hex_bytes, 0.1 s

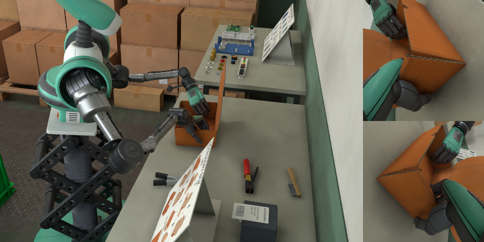R 96 952 1534, 52 86 -2, 9 -3 100, 33, tips 15 24 124, 21 73 126, 4 71 125, -13 71 122, -28 73 109. L 118 975 1783, 52 85 -4, 0 5 100, 5, tips 12 -29 125, 21 -48 123, 4 -50 124, -12 -52 121, -28 -54 109. Base. Camera 993, 1 49 87, 100 -2 0

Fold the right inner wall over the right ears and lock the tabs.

800800800800800800AE28008008007F57E87F4800800800800800800800800800800800800800800800FFF800800800800800800800800800800800800800800800800800800
